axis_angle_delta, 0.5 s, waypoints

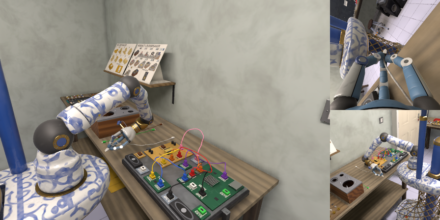R 323 233 66, -88 3 -47, 47 -1 -89, 1, tips 0 -11 148, 2 7 144, -8 0 146. Base. Camera 17 -637 588, 57 75 -33, 80 -60 2

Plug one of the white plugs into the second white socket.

position: 3.4 -3.0 9.3; rotation: -0.10 -0.99 -0.04 15.1; gripper: 0.0; thumb: 0.0 0.4 -0.2; index: 0.3 -0.4 0.1; middle: 0.3 0.3 -0.1
